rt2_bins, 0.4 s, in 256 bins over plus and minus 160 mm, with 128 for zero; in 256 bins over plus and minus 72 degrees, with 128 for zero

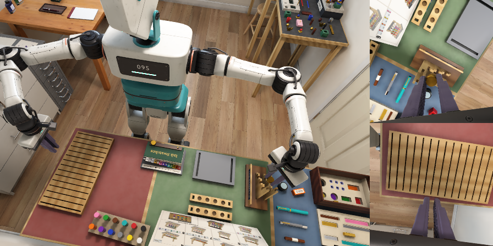R 433 -341 156, 0 0 -100, 100 -5 0, 10. L 422 566 204, 0 1 -100, -80 -60 -1, 23. Base. Camera 743 226 1032, -53 -4 -85, -16 99 5

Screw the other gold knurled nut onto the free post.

0 128 128 128 128 128 128 235 119 47 128 128 128 180 255 128 128 128
